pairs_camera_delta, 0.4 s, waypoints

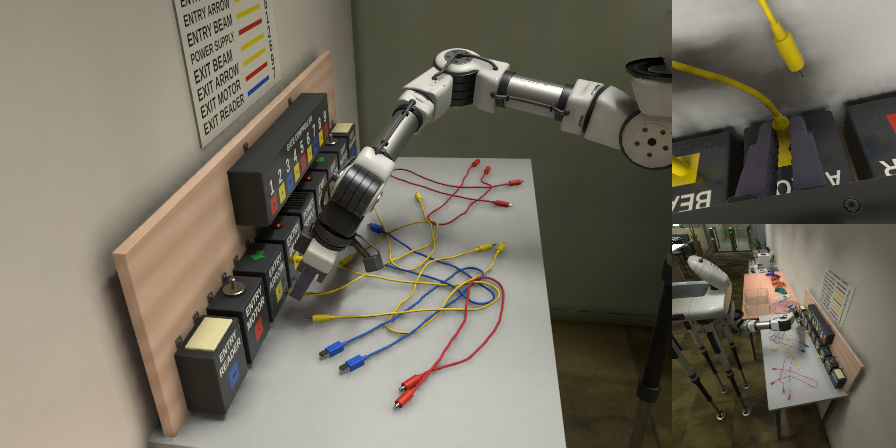R -63 113 1062, -43 74 52, -22 47 -85, 12. Base. Camera 643, -8 -88 -47

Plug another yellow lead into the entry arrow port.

position x=+0 y=+0 z=+0 grip=-11 | base forward=+1 left=+0 turn_left=+0.0
